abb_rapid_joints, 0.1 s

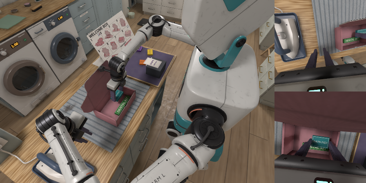R joints 97 6 -105 83 -89 76 -100, 489 20 75, 13 -1 -99, -7 -100 0, 74. L joints 92 63 -88 91 102 -89 25, 479 328 142, -1 -20 -98, -7 -98 21, 26. Torso joints 368. Base. Camera 159 460 791, 25 -56 -79, -92 -38 -2
T_ROB_R: MoveAbsJ [96.8,6.1,-105.0,82.7,-89.1,75.6,-99.6], vmax, fine, tool0;
T_ROB_R: g_MoveTo 74.0;
T_ROB_L: MoveAbsJ [92.4,62.6,-87.8,91.5,101.8,-89.1,25.4], vmax, fine, tool0;
T_ROB_L: g_MoveTo 26.4;
Set_torso [368.3];
Set_base [0.0,0.0,0.0];

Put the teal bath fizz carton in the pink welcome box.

T_ROB_R: MoveAbsJ [94.7,5.5,-108.4,82.1,-90.9,71.5,-99.0], vmax, fine, tool0;
T_ROB_R: g_MoveTo 59.4;
T_ROB_L: MoveAbsJ [92.8,62.6,-87.5,91.4,102.1,-89.7,25.4], vmax, fine, tool0;
Set_torso [363.7];
Set_base [0.0,-0.1,0.0];
